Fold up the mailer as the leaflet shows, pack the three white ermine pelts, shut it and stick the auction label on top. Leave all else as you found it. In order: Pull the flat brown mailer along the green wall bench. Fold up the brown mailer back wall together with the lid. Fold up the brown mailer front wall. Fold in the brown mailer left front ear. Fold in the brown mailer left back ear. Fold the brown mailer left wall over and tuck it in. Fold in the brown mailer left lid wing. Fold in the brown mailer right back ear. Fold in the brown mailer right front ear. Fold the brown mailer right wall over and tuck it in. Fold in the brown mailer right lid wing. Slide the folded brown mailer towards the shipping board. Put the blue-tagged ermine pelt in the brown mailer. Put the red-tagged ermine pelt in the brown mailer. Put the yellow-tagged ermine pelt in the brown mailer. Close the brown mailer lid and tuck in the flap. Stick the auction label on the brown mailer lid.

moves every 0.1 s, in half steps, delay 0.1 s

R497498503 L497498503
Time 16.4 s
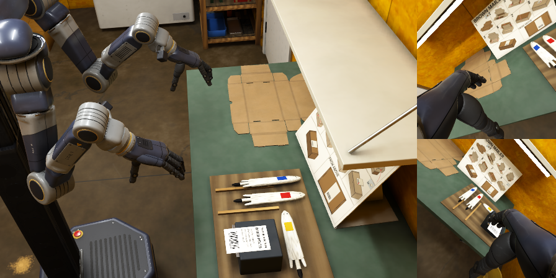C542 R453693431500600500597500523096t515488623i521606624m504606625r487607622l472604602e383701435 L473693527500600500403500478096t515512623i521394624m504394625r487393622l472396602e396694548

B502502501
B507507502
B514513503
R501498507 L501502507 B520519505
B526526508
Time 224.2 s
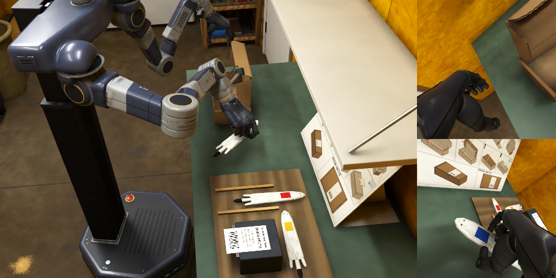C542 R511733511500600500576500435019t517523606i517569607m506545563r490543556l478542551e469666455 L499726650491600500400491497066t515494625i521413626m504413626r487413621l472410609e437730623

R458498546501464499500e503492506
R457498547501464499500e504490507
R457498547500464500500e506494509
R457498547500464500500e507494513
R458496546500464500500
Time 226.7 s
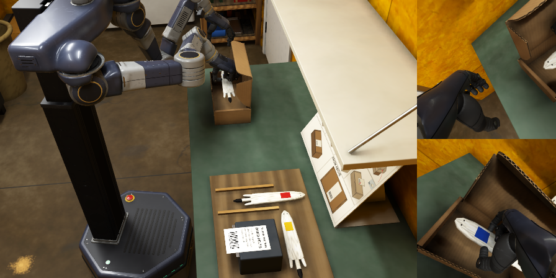C542 R503739596500600500600500504019t517523606i517569607m506545563r490543556l478542551e473672517 L499726650491600500400491497066t515494625i521413626m504413626r487413621l472410609e437730623

R504522499
R510544499
R506552497500498500500
R500550497
R499548499501500499500e491522511
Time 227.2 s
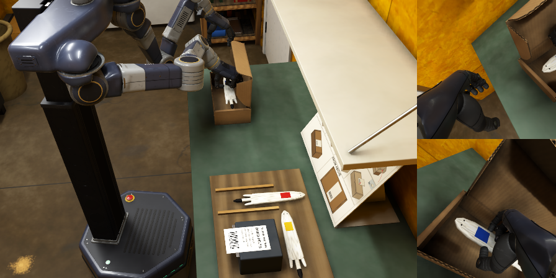C542 R505751596500600500600500505019t517523606i517569607m506545563r490543556l478542551e472678518 L499726650491600500400491497066t515494625i521413626m504413626r487413621l472410609e437730623

R497544500
R497534497
R497526497t501503499i501495498
Rt500501500i500498500
R497502500t500499500i500501500
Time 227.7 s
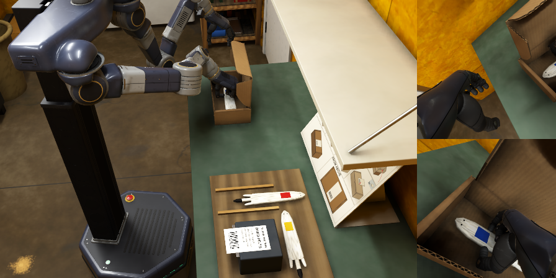C542 R505759596500600500600500505019t517523607i517570608m506545563r490543556l478542551e470682519 L499726650491600500400491497066t515494625i521413626m504413626r487413621l472410609e437729623

Rt499498500i500502500
Rt499496500i500503499
Rt499495500i500504500
Rt499495500i499506500m500499505r500498504l501498504
Rt500497500i499504500m500498507l500499503
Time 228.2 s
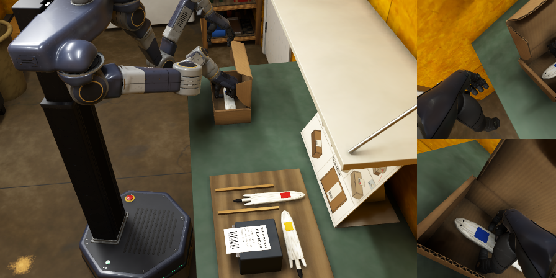C542 R505759596500600500600500505028t516517607i517576608m506544565r490542558l478540553e470682519 L499726650491600500400491497066t515494625i521413626m504413626r487413621l472410609e437729623

Rt500499500m500498508r500498507l501498506
Rm500500506
Rm500501504l500500503
Rr500500502l500500502
Rr500500502l500500502
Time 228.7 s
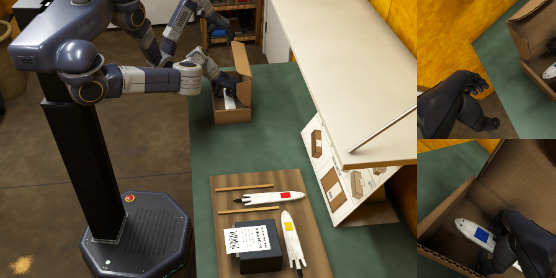C542 R505759596500600500600500505029t516516607i516577607m506544573r490540564l478539558e470682519 L499726650491600500400491497066t515494625i521413626m504413626r487413621l472410609e437729623

Rm500500501
Rr500500502
R497492497
R492454497
R487416496e516458488
R479402490e519446482
R471412478e517454475
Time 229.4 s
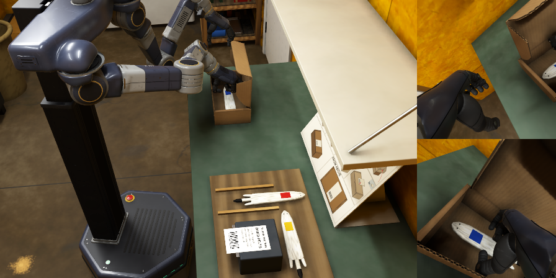C542 R503746595501600501600499504029t516517607i516577607m506544574r490540566l479539559e473674516 L499726650491600500400491497066t515494625i521413626m504413626r487413621l472410609e437729623

R454438455e518470458
R440464433e518478441
R441480416e517484428
R451484409e513490424
R470492403e508492414
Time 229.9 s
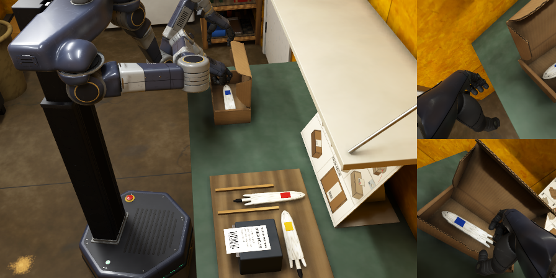C542 R489733577501600501600499505029t516517607i516577607m506544574r490540566l479539559e478668499 L499726650491600500400491497066t515494625i521413626m504413626r487413621l472410609e437729623

R488498398e503490405
R493500395e496492401
R496498395499502501500e487494401
R505500395499508501500e480494405
R514500400499518501500e477492413
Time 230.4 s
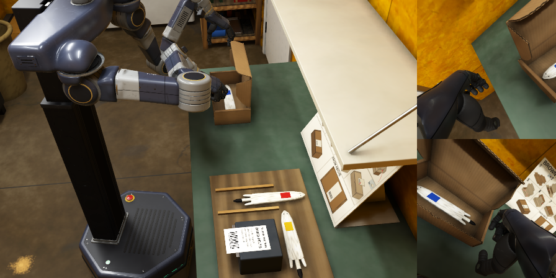C542 R488733551500600501600500503029t516517607i516577607m506544574r490540566l479539559e476666472 L499726650491600500400491497066t515494625i521413626m504413626r487413621l472410609e436729623

R527500410500528500500e478490432
R535498421500534500500
R538496427499536501500
R539496429497536500500
R538498430500536500500e484494469
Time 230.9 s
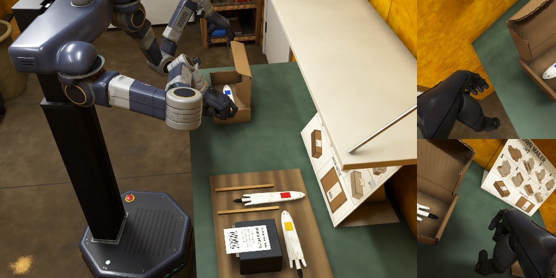C542 R497732528500600500597500475029t516517607i516577607m506544574r490540566l479539559e470665457 L499726650491600500400491497066t515494625i521413626m504413626r487413621l472410609e437730624

R538498433500536500500
R538498433499536499500
R538498433499536499500i500501500
R539496431500536500500e488500481
R539498431500536500500e489498483
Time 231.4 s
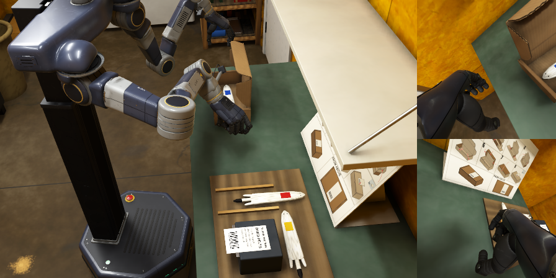C542 R508732510500600500582500443029t516517607i516578607m506544574r490540566l479539559e466665450 L499726650491600500400491497066t515494625i521413626m504413626r487413621l472410609e437729623

R538498430500536500500e489498483
R536496431500536500500
R538496433499536499500
R538498433499536499500t500499500
R538498430500536500500e500498500
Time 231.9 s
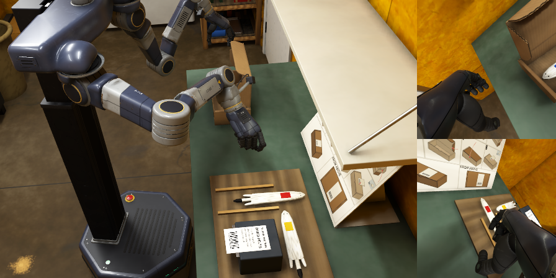C542 R520732491500600500558500419029t516517607i516578607m506544574r490540566l479539559e464666447 L499726650491600500400491497066t515494625i521413626m504413626r487413621l472410609e437730623

R539496431500536500500e500496500
R538496433499536499500
R536498434499536499500
R538498433500536500500
R536504434500534500500
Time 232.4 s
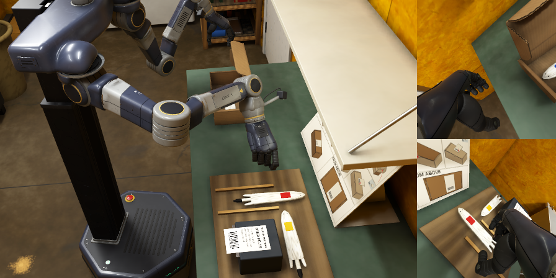C542 R532731470500600500523500403030t516516607i516578607m506544574r490540566l479539559e465666448 L499726650491600500400491497066t515494625i521413626m504413626r487413621l472410609e437730623

R531524443499530499500
R523544455499524499500e515522527
R515562475499512499500e510528524
R503566492499504499500e504536518
R497542500e504522513
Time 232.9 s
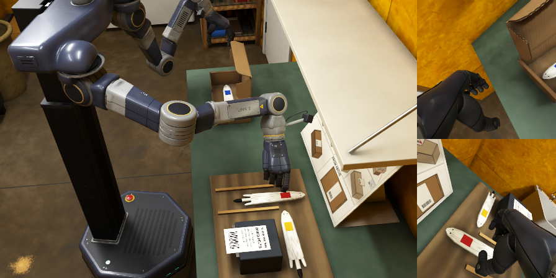C542 R538742460500600500506500400030t516516607i516578607m506544574r490540566l479539559e468674454 L499726650491600500400491497066t515494625i521413626m504413626r487413621l472410609e437729623

R497514500e499508504
hold
hold
R500524500
R503548500
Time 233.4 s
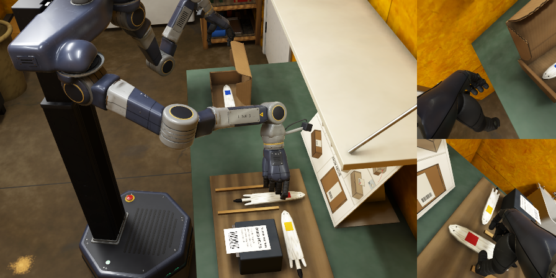C542 R538748460500600500505500400030t516516607i516578607m506544574r490540566l479539559e468676455 L498726650491600500400491497066t515494625i521413626m504413626r487413621l472410609e437729623

R501546501
R499530501
R497524500
R496522499
R497514497
